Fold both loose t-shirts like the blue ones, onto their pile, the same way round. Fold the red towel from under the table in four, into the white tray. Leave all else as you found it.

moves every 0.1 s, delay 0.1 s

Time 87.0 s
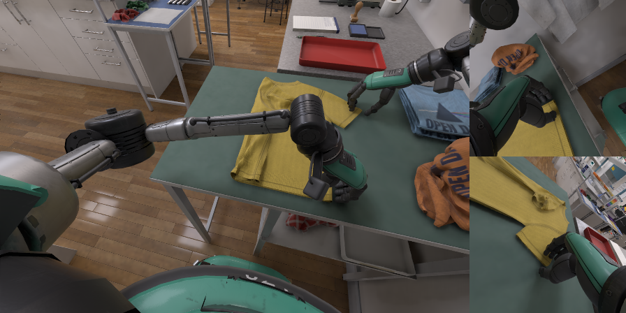C555 R598598364497600502415496553028t515526625i521568625m504568625r487569622l472571609e597553275 L554599296500600500402500520028t514475625i521432626m504431626r488431622l472429609e450566310 E515550

R499503500t501510498i500496499m500498500r500495500 L499502501t501497500m500502500r500502500l500502500
R499503501t502517495i500493498m500497499r500496500 Lr500504500l500505500
R498503501t502518495i500492498m500496499 Lt501489497i500505499m501503499r500504500l500505500
Rt502520492i500489497m500495498l500499500 L499502501t502477493i499511497m501507498
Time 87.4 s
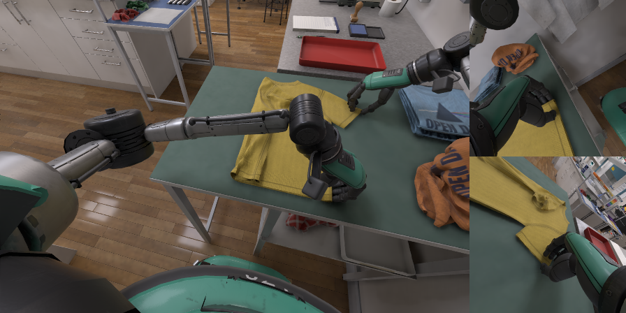C555 R597599365497600502415496553011t516538622i521563624m504565624r487563622l472565609e597553275 L554599296499600500402500520023t515473625i521436625m504434625r488436622l472435610e449566310 E515550

R500502500t502518492i499488496m500494498r500498500l500498500 Lt503470488i499515495m501509497r500503500
R500501500m500494499l500497500 L499500500m500507498r500502500l500502500
R499501500t501512495i499489497r500497500 Lt502485494i500510497m500505499r500503500l500502500
Rt501513495m500497500l500498500 L499500500i500511496l500502500
